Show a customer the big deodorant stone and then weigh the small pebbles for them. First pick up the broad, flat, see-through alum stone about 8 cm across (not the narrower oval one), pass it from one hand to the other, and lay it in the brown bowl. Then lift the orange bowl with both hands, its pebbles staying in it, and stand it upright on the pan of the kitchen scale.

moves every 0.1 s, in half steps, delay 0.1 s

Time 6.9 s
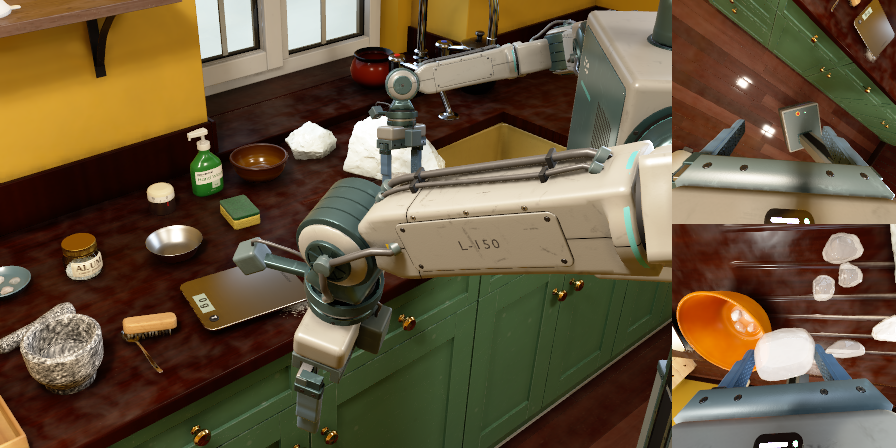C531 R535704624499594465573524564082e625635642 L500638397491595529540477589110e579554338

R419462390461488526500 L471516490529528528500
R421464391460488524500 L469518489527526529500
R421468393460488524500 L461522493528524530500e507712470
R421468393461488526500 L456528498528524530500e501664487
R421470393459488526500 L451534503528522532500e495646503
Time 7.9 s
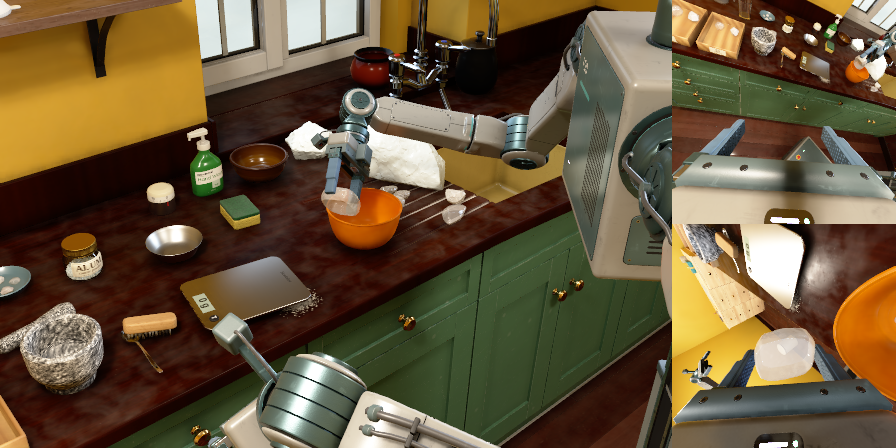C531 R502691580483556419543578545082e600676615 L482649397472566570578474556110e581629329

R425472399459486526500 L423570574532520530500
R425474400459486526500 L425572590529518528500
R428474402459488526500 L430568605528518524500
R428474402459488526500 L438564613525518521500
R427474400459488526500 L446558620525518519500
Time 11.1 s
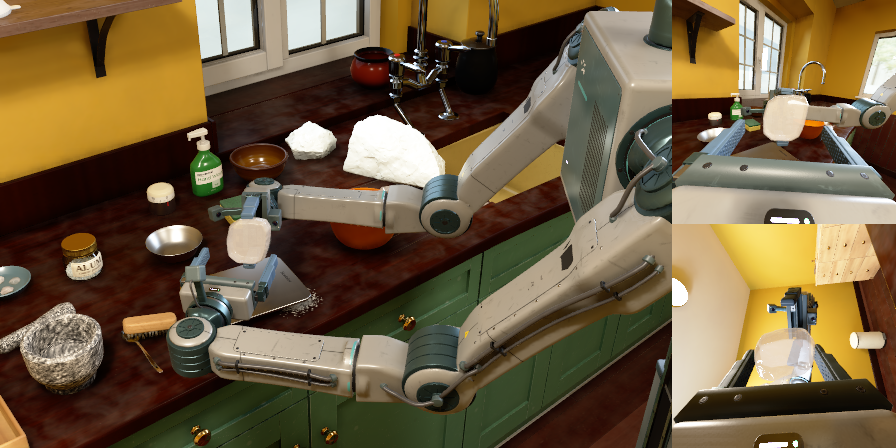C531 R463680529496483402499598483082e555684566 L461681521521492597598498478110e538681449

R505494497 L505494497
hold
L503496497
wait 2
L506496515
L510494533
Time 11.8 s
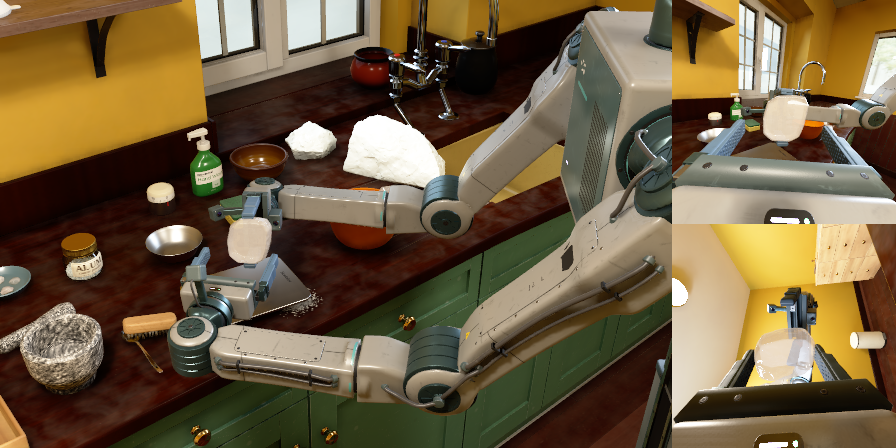C531 R463680529496483402499598483082e555684566 L461681520521492597598498478110e539681448

L514494550
L515494556
L514494552
L512492542
L510494524
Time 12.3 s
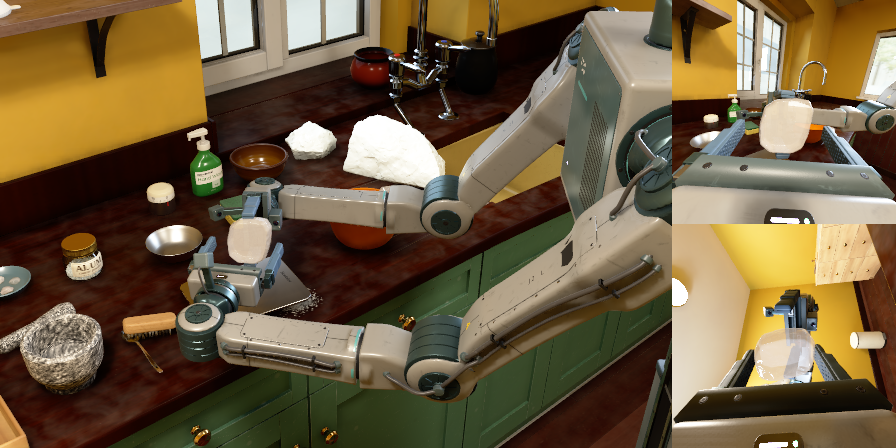C531 R463680529496483402499598483082e555684566 L463680529521492597598498478110e540680454

hold
hold
L501496498500500500460
L501496498500500500460
L501496498500500500460
hold
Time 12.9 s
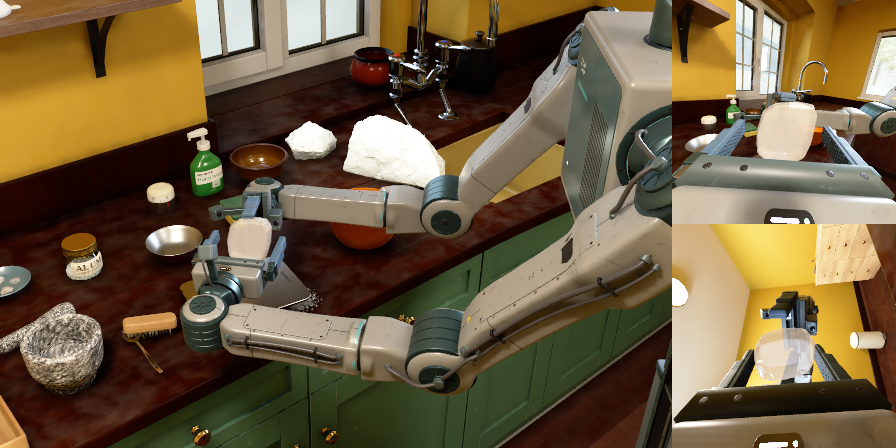C531 R463680529496483402499598483082e555684566 L464680533521492597598498478110e540679456

hold
L503496497502500500460
L501496498500500500460
L501496498500500500490
L501496498500500500490
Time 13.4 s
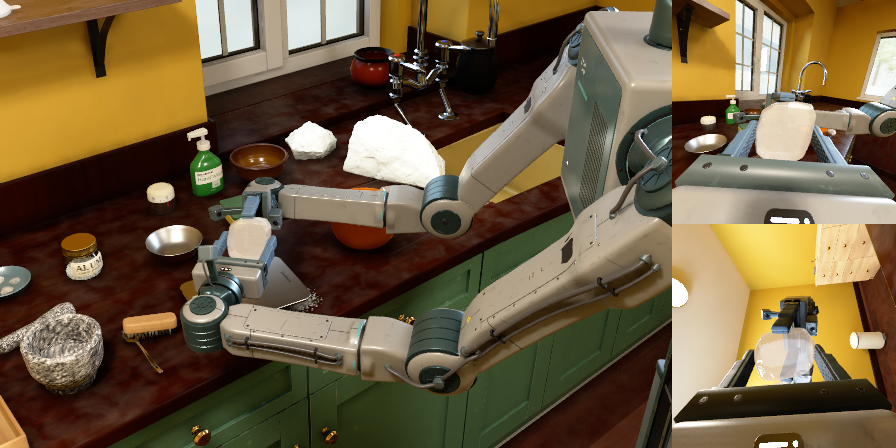C531 R463680529495483402499599483082e555684566 L464680533522491597598498478075e540680456

L501498498500500500490
R503496497500500502500
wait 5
R505496497500500500528
hold
hold
hold
L501496498
R503496497
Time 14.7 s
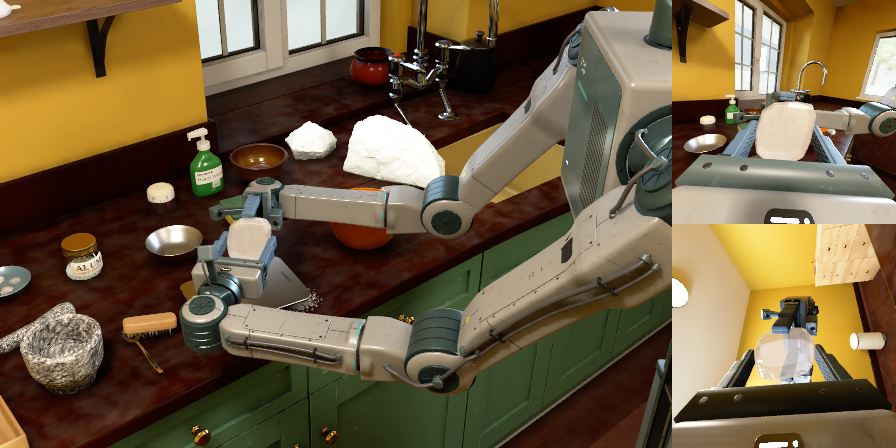C531 R463680529495483402499599483094e556684566 L464680533522492597597498478074e540679456

hold
hold
R502498510
R503502532
R505508565501502498460
R507514599503508493460
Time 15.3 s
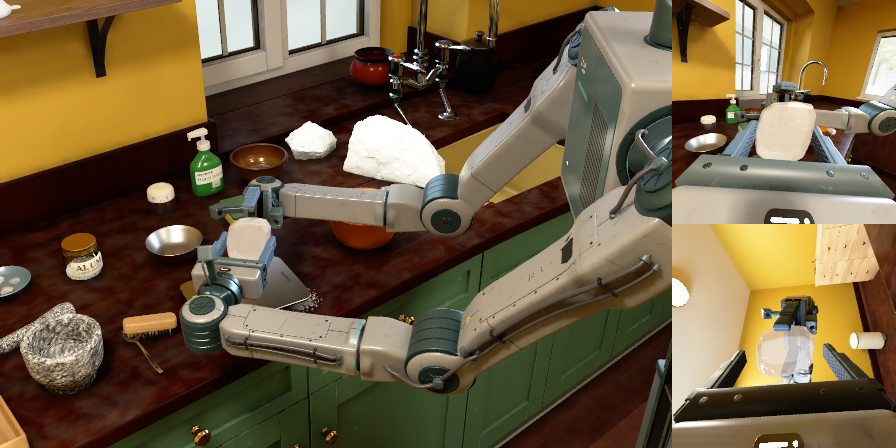C531 R463680532495483402499599483110e555684567 L464680532522492597598498478074e540679456

R505518618507516486460
R504518620510524479500
R501516611512532474500 L501496498497500503500
R499516601514534472460 L498498492490498502500
R497514593515536470470 L490498484479498505500
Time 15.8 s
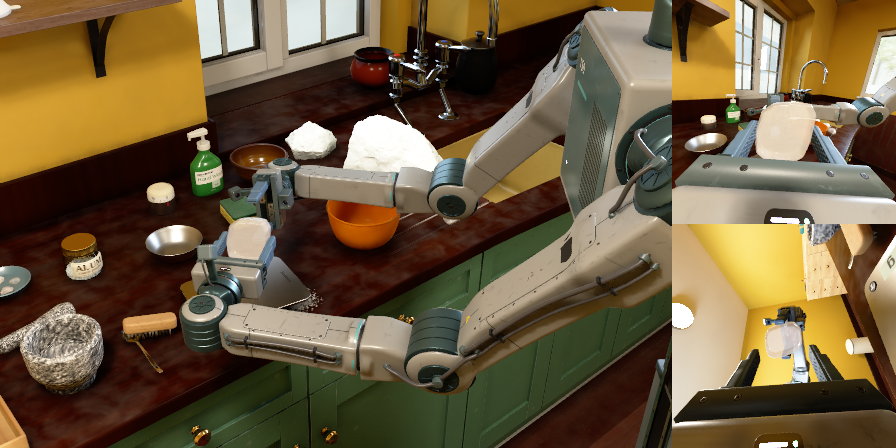C531 R463684555480490403509599488070e561683581 L464680533522493597598498478074e540679456

R499514591515536468500 L482502477468498505500
R498514589515536468500 L477502473459498508500
R498514587515536470500 L475504473455498509500
R497514585515536470500 L475504471453496509500
R499514584515536470500 L475504471453496509500
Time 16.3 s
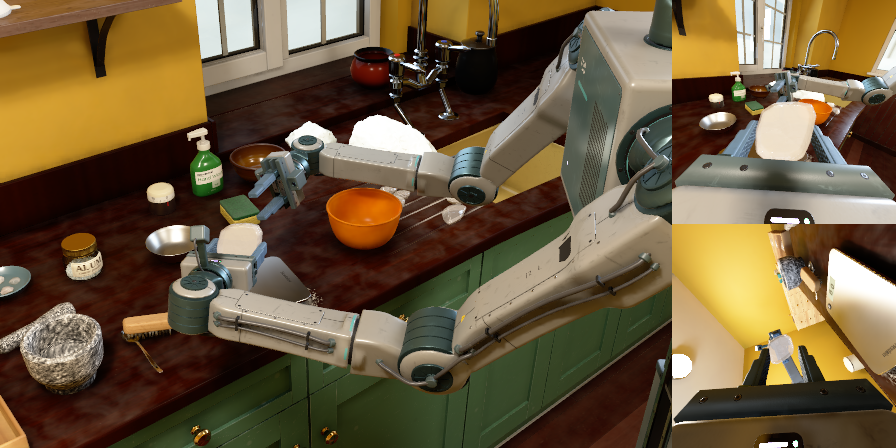C531 R462688574456508411529596494040e573683594 L459682529520518596598497480074e537678455

R501514584515538470500 L476504469451496510500
R503514582515538470500 L476502469451498510500
R503514582515536470500 L476500469451498510500
R503514582514536470500 L476502467453498509500
R501514582514536470500 L476502467453496509500
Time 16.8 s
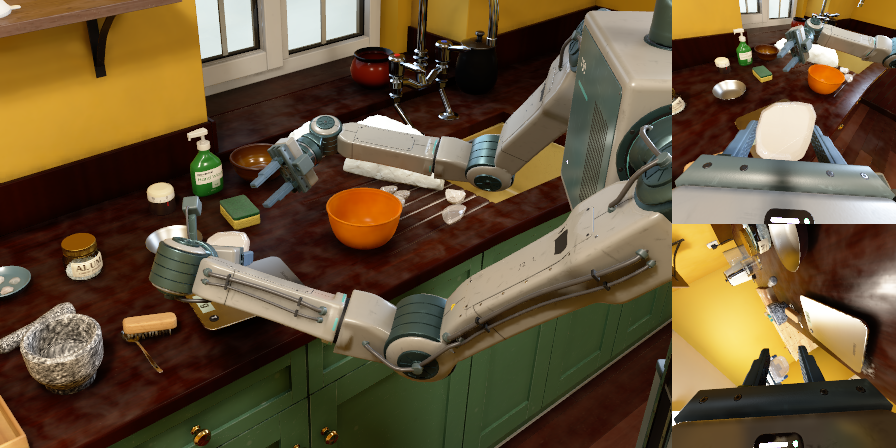C531 R462692592438529427548588494040e583680604 L454683523516551584599497483074e533673456

R503514582515536470500 L475502465452496507500
R504514579515536468500 L475500465451496510500
R505512581515536468500 L475500465451496510500
R505512581515536470500 L475498465451498510500
R505512583515536470500 L475498463450498508500
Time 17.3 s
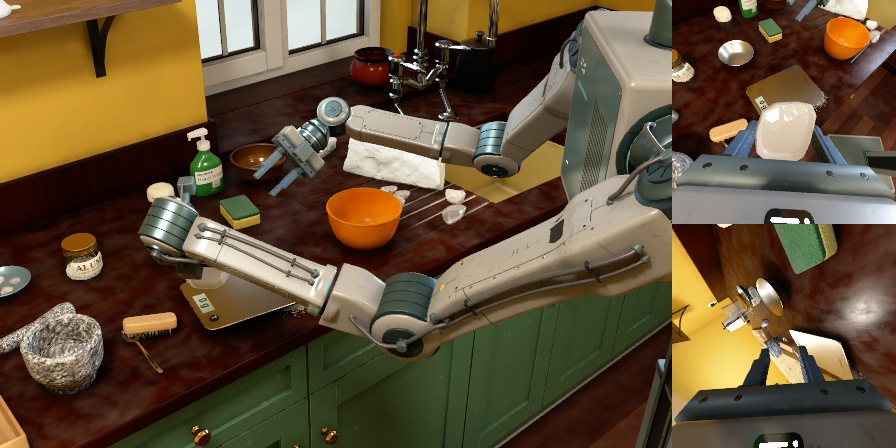C531 R462695609431550447564576488040e587676611 L448684516510578562599498487074e528667460

R507512583515536470500 L472498461453498509500
R510514584515538470500 L474498461453496509500
R510514584515538470500 L477496464459496508500
R510512586515536470500 L482494469464498506500
R510510588515536468500 L489494478476500504500
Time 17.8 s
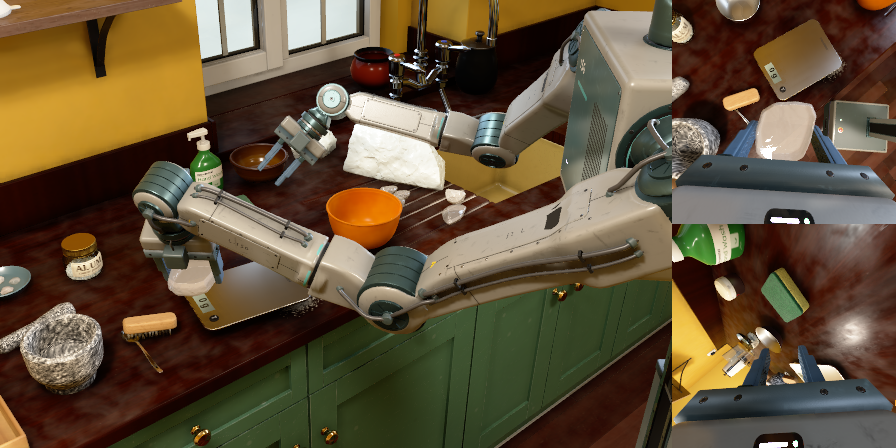C531 R463699626433569472575562477040e587673615 L443685509504594533599499489074e524659465

R512510587517536467500 L495494489486500503500
R513512589517536467500
R513512589517536467500
R514512593515536470500
R514512595515536470500
